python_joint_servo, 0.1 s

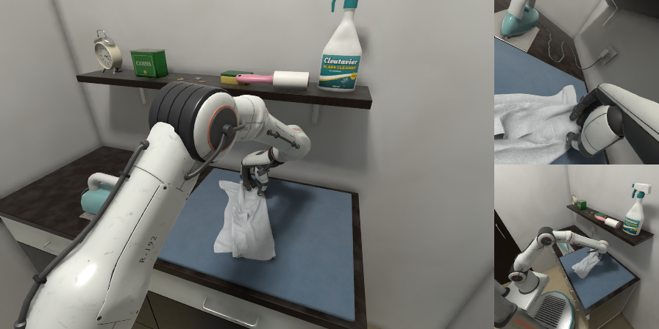R joints 59 43 79 34 63 -124, 537 -508 24, 10 -8 -99, 95 29 7, 26, tips 21 43 176, 33 91 178, 9 91 178, -14 57 94, -30 56 85. Torso joints 495. Camera -129 -153 578, 77 -37 -51, -43 -90 0
arm.servo_j([1.029, 0.743, 1.379, 0.587, 1.092, -2.167])
arm.gripper.move(0.026)
arm.move_thumb(0.021, 0.043, 0.176)
arm.move_index(0.033, 0.091, 0.178)
arm.move_middle(0.009, 0.091, 0.178)
arm.move_ring(-0.014, 0.057, 0.094)
arm.move_little(-0.030, 0.056, 0.085)
torso.move(0.495)

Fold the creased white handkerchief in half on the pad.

arm.servo_j([1.016, 0.762, 1.343, 0.533, 1.122, -2.157])
arm.gripper.move(0.037)
arm.move_thumb(0.022, 0.034, 0.177)
arm.move_index(0.033, 0.094, 0.178)
arm.move_middle(0.009, 0.094, 0.178)
